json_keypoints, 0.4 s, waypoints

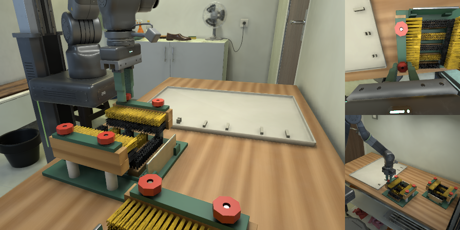R 397 -294 121, 0 0 -100, -3 -100 0, 27. Base. Camera 693 -799 301, -30 88 -38, 95 32 -1
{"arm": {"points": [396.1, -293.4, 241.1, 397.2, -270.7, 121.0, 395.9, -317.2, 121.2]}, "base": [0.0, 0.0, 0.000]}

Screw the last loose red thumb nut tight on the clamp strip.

{"arm": {"points": [393.6, -292.6, 240.2, 408.1, -281.2, 120.3, 380.9, -304.2, 120.1]}, "base": [-0.1, 0.0, 0.000]}
